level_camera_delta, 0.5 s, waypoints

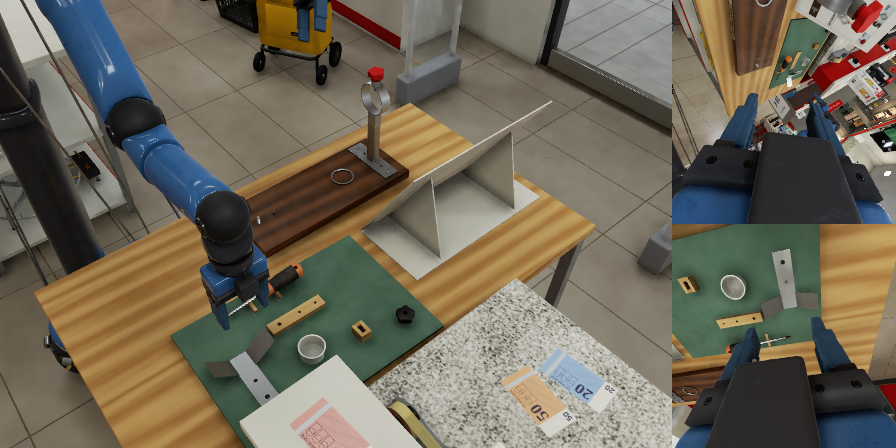R -165 853 625, 0 100 1, -80 1 -60, 66. L -63 733 1331, 0 63 -78, 56 -65 -52, 62. Base. Camera 1073, -1 72 69, 100 1 0

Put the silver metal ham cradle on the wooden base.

R498643490499500500500 L500620501500500500500 B500500500
